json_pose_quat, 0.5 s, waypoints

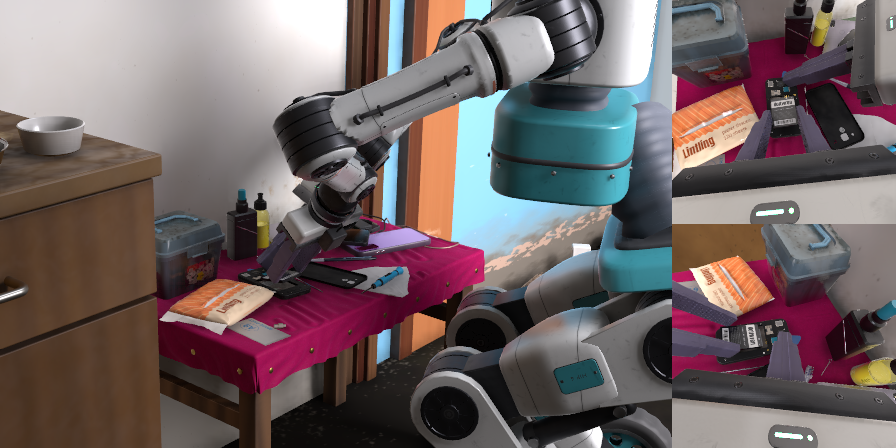R 529 -68 26, 55 45 -70, 63 -77 0, 0. L 470 -7 42, 51 -38 -77, -50 -86 9, 43. Base. Camera -95 1618 706, 27 -91 -32, -96 -29 2
{"right": {"position": [0.529, -0.068, 0.026], "rotation": [0.130, -0.868, -0.311, -0.365], "gripper": 0.000}, "left": {"position": [0.470, -0.007, 0.042], "rotation": [0.129, 0.912, -0.228, 0.314], "gripper": 0.043}, "base": [0.000, 0.000, 0.000]}

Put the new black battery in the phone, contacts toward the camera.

{"right": {"position": [0.527, -0.069, 0.022], "rotation": [0.129, -0.870, -0.310, -0.361]}, "left": {"position": [0.473, -0.006, 0.036], "rotation": [0.115, 0.910, -0.230, 0.326], "gripper": 0.033}}
